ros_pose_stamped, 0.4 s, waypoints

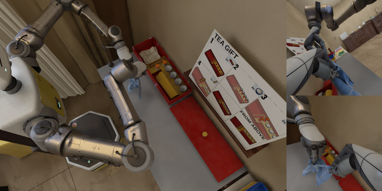R 560 -104 323, -9 3 -100, 92 38 -7, 0, tips 17 41 135, 19 55 136, 7 48 68, -11 47 60. L 541 -29 264, -2 -47 -88, 0 88 -47, 0, tips 17 -43 135, 18 -56 136, 7 -48 68, -11 -47 60. Base. Camera 405 -563 1169, 14 37 -92, 87 -48 -6
right_pose: {position: {x: 0.5601, y: -0.1040, z: 0.3234}, orientation: {x: -0.559, y: -0.828, z: 0.013, w: 0.047}}
right_gripper: {position: 0.0000}
right_thumb: {thumb_x: 0.0169, thumb_y: 0.0414, thumb_z: 0.1353}
right_index: {index_x: 0.0193, index_y: 0.0548, index_z: 0.1356}
right_middle: {middle_x: 0.0068, middle_y: 0.0482, middle_z: 0.0678}
right_ring: {ring_x: -0.0107, ring_y: 0.0471, ring_z: 0.0601}
left_pose: {position: {x: 0.5414, y: -0.0291, z: 0.2638}, orientation: {x: -0.001, y: -0.970, z: 0.243, w: 0.012}}
left_gripper: {position: 0.0000}
left_thumb: {thumb_x: 0.0172, thumb_y: -0.0429, thumb_z: 0.1354}
left_index: {index_x: 0.0184, index_y: -0.0563, index_z: 0.1359}
left_middle: {middle_x: 0.0071, middle_y: -0.0484, middle_z: 0.0677}
left_ring: {ring_x: -0.0110, ring_y: -0.0470, ring_z: 0.0601}
base: {forward: 0.0000, left: 0.0000, turn_left: 0.000}

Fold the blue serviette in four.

right_pose: {position: {x: 0.5595, y: -0.0968, z: 0.3314}, orientation: {x: -0.536, y: -0.843, z: 0.036, w: 0.024}}
right_gripper: {position: 0.0007}
right_thumb: {thumb_x: 0.0199, thumb_y: 0.0662, thumb_z: 0.1257}
right_index: {index_x: 0.0218, index_y: 0.0329, index_z: 0.1257}
right_middle: {middle_x: 0.0068, middle_y: 0.0483, middle_z: 0.0678}
right_ring: {ring_x: -0.0107, ring_y: 0.0472, ring_z: 0.0600}
left_pose: {position: {x: 0.5414, y: -0.0291, z: 0.2618}, orientation: {x: -0.039, y: -0.965, z: 0.261, w: 0.009}}
left_thumb: {thumb_x: 0.0196, thumb_y: -0.0661, thumb_z: 0.1254}
left_index: {index_x: 0.0217, index_y: -0.0345, index_z: 0.1261}
left_middle: {middle_x: 0.0071, middle_y: -0.0482, middle_z: 0.0684}
